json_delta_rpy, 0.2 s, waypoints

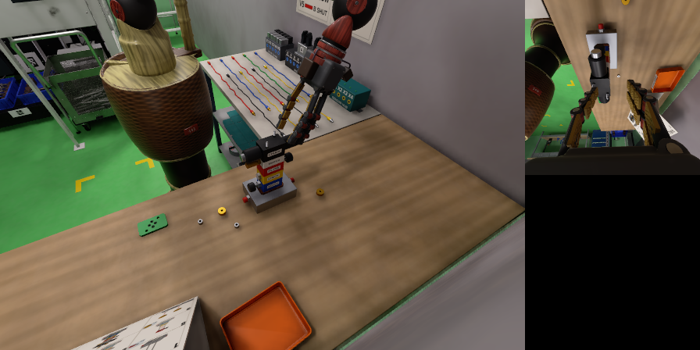R 632 74 282, -11 -44 -89, 96 -28 1, 61. Base. Camera 937 -314 650, -48 46 -74, 69 72 0

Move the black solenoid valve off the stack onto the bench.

{"arm": {"position": {"x": -23.4, "y": 25.6, "z": -12.2}, "rotation": {"roll": -2.3, "pitch": 1.2, "yaw": 0.0}}, "base": {"forward": 0.6, "left": -0.3, "turn_left": 0.0}}
